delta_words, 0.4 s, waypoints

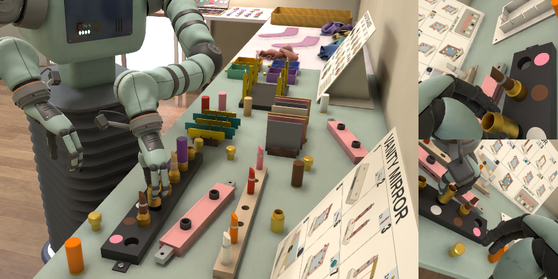R -267 378 690, 0 100 0, 78 0 -62, 49, tips 12 8 105, 20 70 105, 5 70 106. L -102 450 699, 0 100 0, -52 0 85, 18, tips 13 -23 104, 20 -54 105, 5 -53 105. Base. Camera 513, 1 43 90, 100 -1 0

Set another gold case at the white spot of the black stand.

R up 1 away 1 open 1t500500500i500500500m500500500 L right 2 down 1 away 2 close 15t501489498i498505498m501506498 B500500500
